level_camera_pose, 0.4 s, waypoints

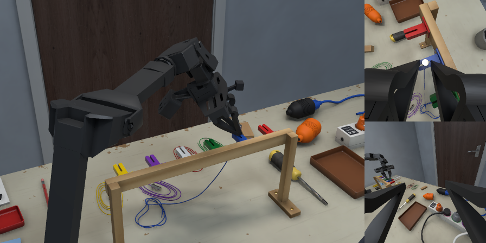R 632 422 998, -91 10 39, 40 10 91, 66. L 116 543 850, 50 86 1, 2 1 -100, 18. Camera 739, 0 53 85, 100 -1 0
R658605500409510539540510591066 L529636463550586501502501400018

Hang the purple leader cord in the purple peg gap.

L525630464550587502503500400018
